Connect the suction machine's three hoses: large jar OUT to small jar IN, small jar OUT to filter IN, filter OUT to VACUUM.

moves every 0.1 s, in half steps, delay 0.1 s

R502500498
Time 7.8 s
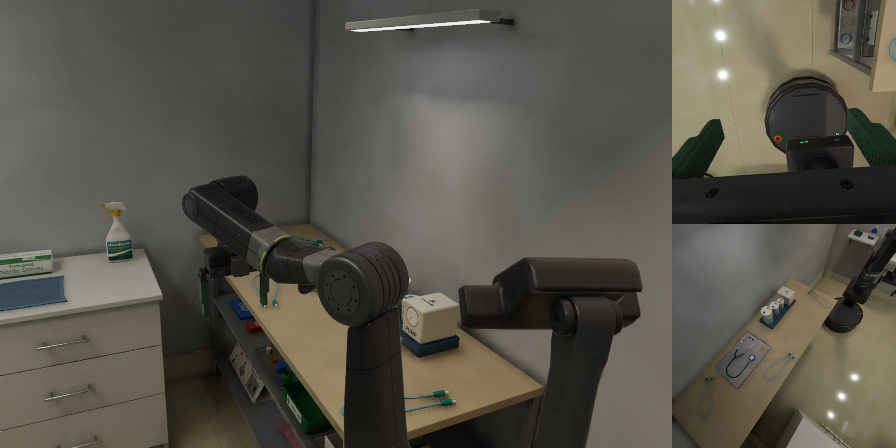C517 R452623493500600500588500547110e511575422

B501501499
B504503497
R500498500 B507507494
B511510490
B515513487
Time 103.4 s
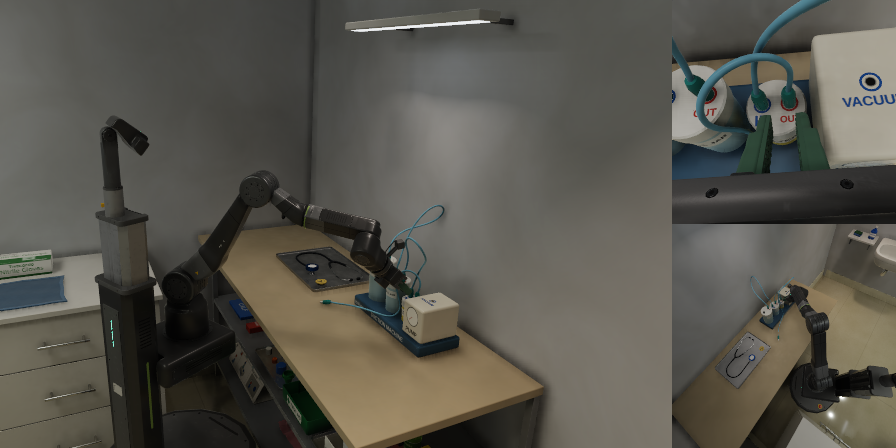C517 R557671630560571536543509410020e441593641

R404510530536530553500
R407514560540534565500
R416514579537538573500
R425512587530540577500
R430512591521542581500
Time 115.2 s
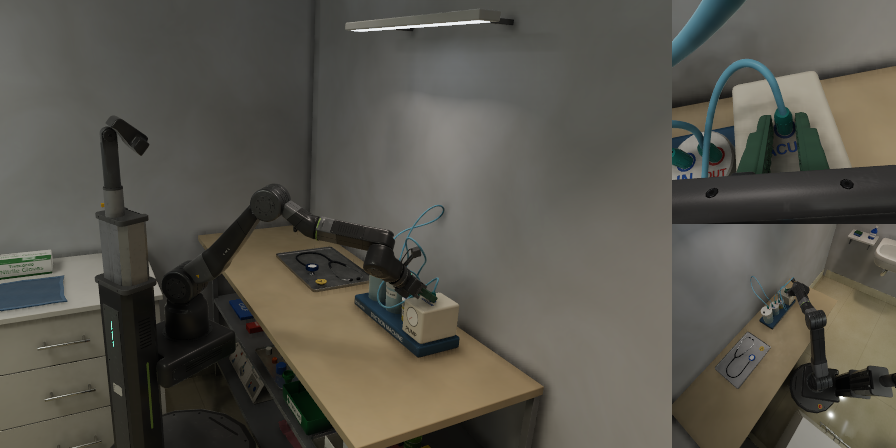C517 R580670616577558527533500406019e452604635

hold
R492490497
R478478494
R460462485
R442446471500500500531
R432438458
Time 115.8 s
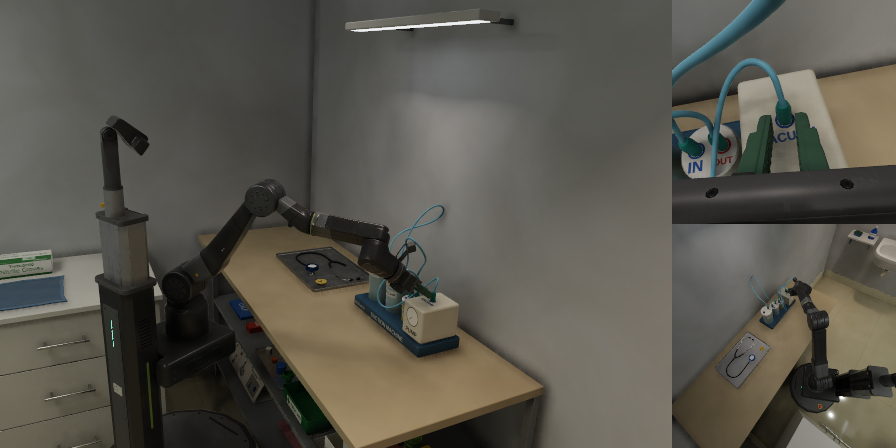C517 R570661612577558527533500405019e446598634

R430438450
R442448453
R458462462
R473478476
R485486486
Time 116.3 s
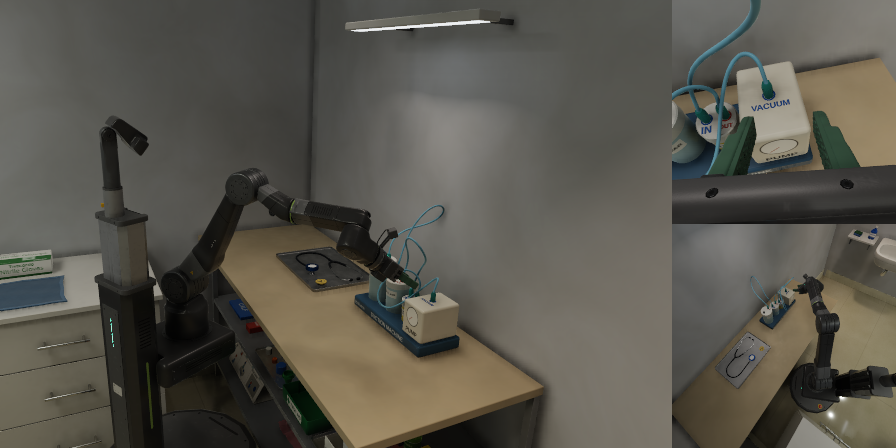C517 R558650601577558527533500406050e435591632

R491492495
hold
hold
hold
hold
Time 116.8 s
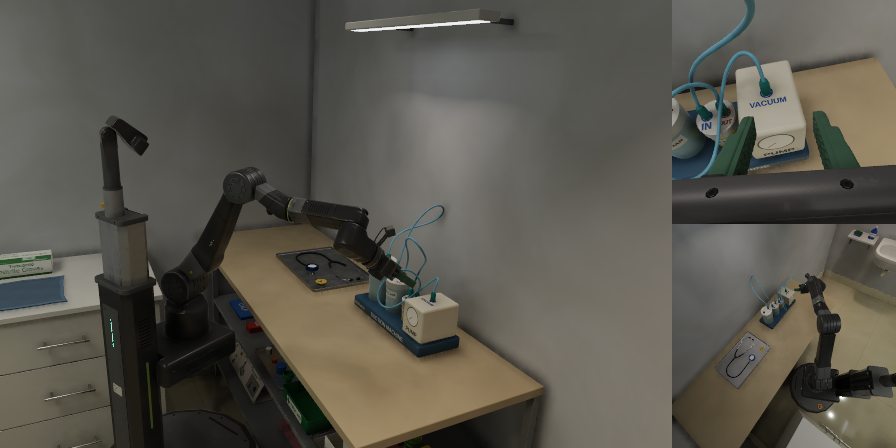C517 R558650601577558527533500406050e434591631

hold
hold
R499500502
hold
hold
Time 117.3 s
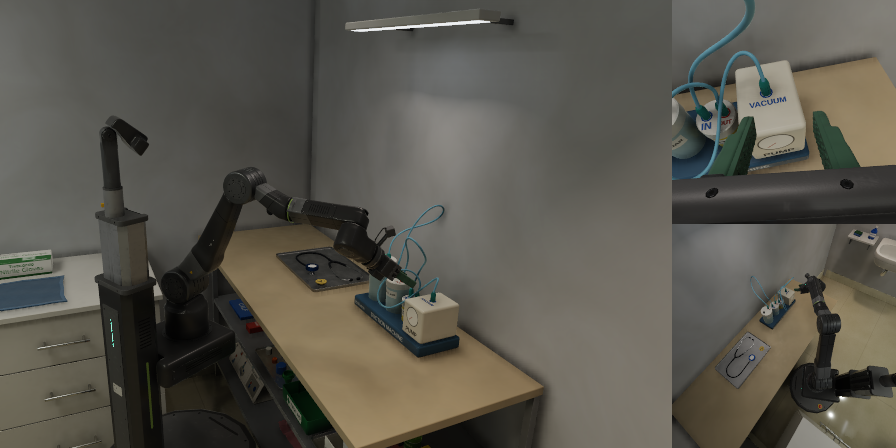C517 R558650601577558527533500406050e434591631

done
